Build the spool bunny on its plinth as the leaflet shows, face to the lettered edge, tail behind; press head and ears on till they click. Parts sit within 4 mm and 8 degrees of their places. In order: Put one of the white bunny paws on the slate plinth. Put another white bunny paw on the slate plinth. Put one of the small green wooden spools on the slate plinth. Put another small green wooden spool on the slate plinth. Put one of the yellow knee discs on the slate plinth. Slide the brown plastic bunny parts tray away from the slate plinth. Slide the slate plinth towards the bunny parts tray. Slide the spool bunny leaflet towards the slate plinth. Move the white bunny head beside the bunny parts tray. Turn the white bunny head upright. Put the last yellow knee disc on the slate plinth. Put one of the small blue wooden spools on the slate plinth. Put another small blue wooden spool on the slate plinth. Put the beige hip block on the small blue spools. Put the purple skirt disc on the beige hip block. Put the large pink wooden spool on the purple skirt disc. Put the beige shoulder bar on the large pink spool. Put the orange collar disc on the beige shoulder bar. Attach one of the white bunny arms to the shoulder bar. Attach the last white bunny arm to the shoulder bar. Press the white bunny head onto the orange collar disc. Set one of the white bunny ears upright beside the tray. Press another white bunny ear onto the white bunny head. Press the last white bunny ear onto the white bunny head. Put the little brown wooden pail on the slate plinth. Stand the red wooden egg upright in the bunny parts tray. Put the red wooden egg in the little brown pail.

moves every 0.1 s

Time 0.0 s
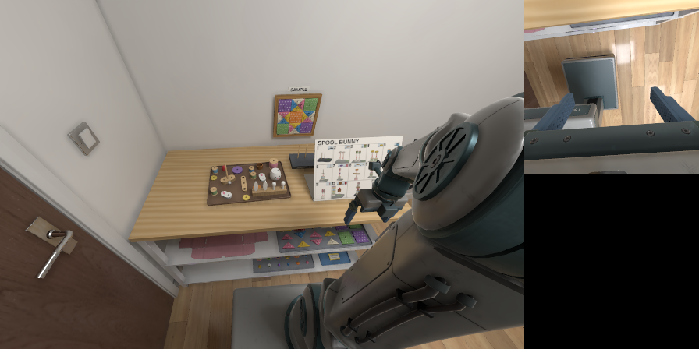C544 R581624329500600501600500507110e540519268

hold
R500498500
R500492500e500492500
R500484500e500484501
R500477500e500477500
R500473500e500477497
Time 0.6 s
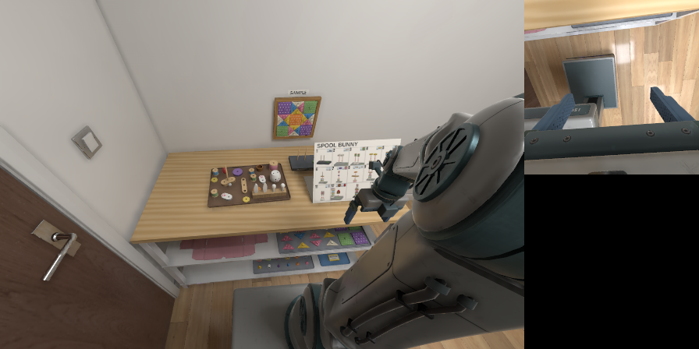C544 R580624329500600501600500507110e540519267

R500472500e500477497
R500474500e500477498
R500477500e500477500
R500478500e500477501
R500478500e500477501
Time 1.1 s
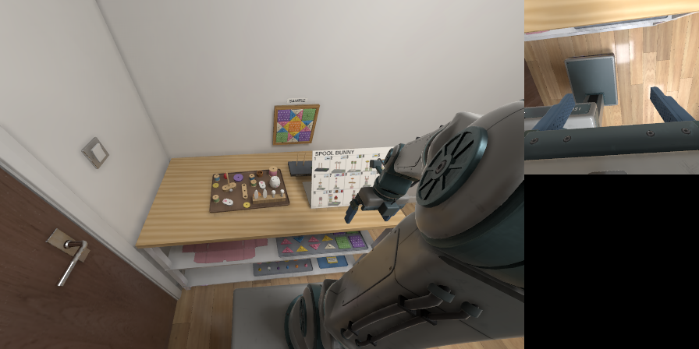C544 R580623329500600501600500507110e540517266

R500478500e500477501
R500477500e500477500
R500480500e500477502
R500487500e501480505
R500495500
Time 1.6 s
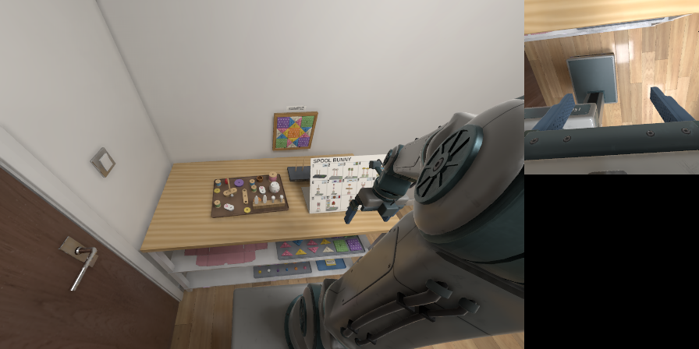C544 R580623330500600501600500507110e540518267

hold
hold
hold
hold
hold
B498500495
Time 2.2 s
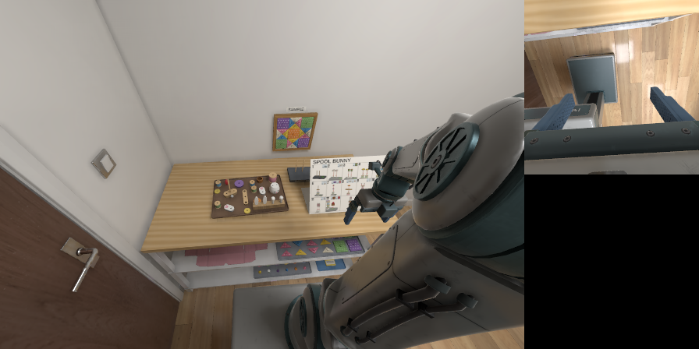C544 R580624329500600501600500507110e540519268

B492500484
B484500467
R501499498 B476501451
B469502438
R501500499 B464502429
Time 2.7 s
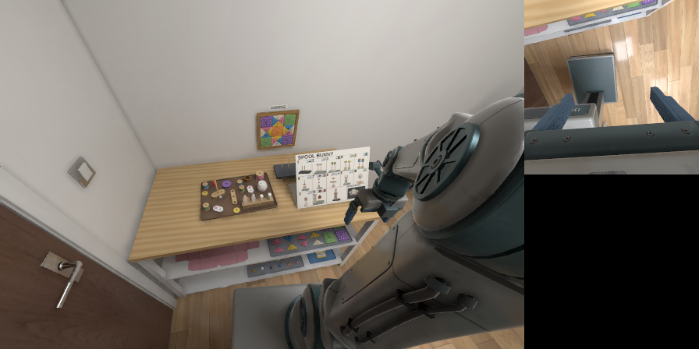C544 R581624329500600501600500507110e541519265

B461503424
B460503420
B461503420
B463503426
B467502434
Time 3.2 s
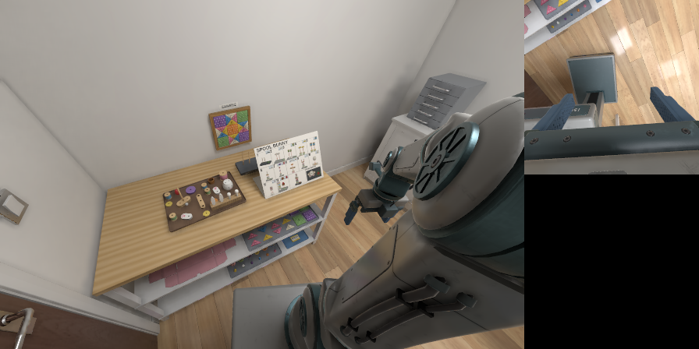C544 R581624329500600501600500507110e540519268

B471502444
B478501458
B486501472
B495501488
R499500502 B506500492
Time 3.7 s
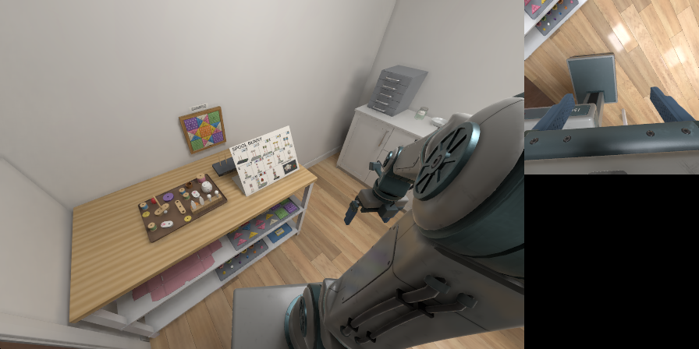C544 R581624329500600501600500507110e540519268

B521500486
B537500472
B550499461
B559498451
R501500500 B564497448
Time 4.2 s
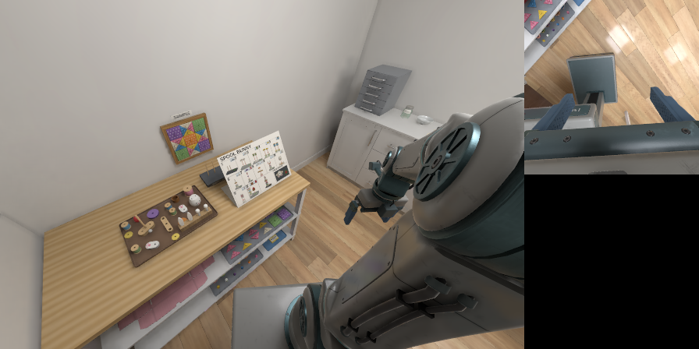C544 R581624330500600501600500507110e540519268

B565497449
B561497453
B553498459
B541498468
B527499480
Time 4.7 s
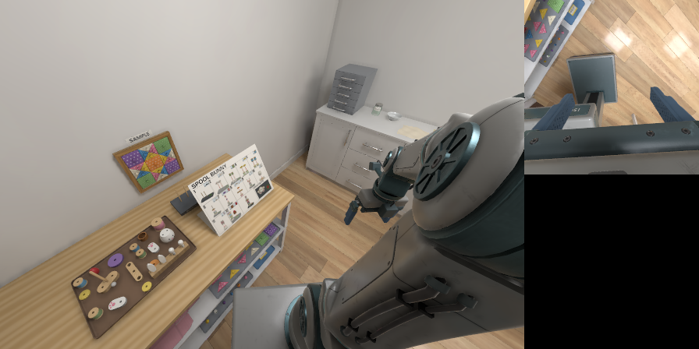C544 R581624329500600501600500507110e540519267

hold
R499499499 B504499507
B503500520
B508500533
B511500544
